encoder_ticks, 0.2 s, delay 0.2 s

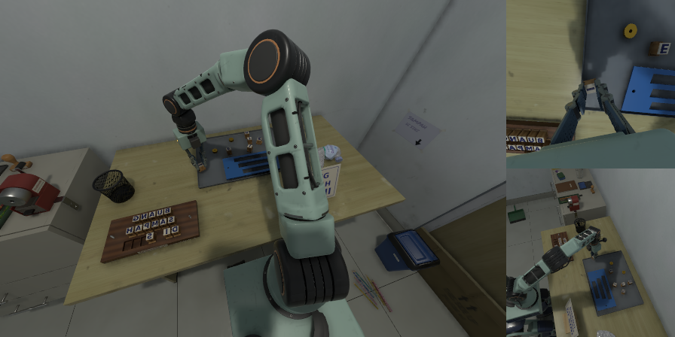R joints 9 43 45 91 -33 60 25, 532 197 63, 0 0 -100, 34 -94 0, 21. Torso joints 219. Base. Camera -5 113 602, 63 -18 -76, -28 -96 0
2150,2538,2560,3079,1667,2735,2334,21,219,0,0,2048

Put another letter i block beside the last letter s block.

2106,2464,2546,3120,1716,2740,2521,0,219,0,0,2048
